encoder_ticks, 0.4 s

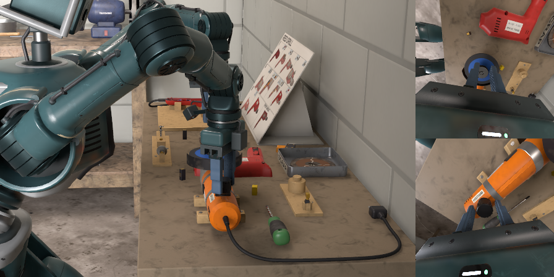R joints 131 20 -122 109 -57 66 99, 390 -59 896, 1 0 -100, 46 89 1, 46. L joints 129 48 -107 115 119 -91 -23, 374 186 969, -1 0 -100, 100 5 -1, 24. Torso joints 253. Base. Camera 337 -1363 1367, 2 96 -28, 100 -1 1
3537,2274,661,3293,1402,2797,3171,46,3515,2592,829,3359,3397,1010,1781,24,253,0,0,2048

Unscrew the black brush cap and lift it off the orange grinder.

3506,2290,697,3290,1376,2829,2991,0,3515,2593,829,3359,3396,1011,1781,24,253,0,0,2048
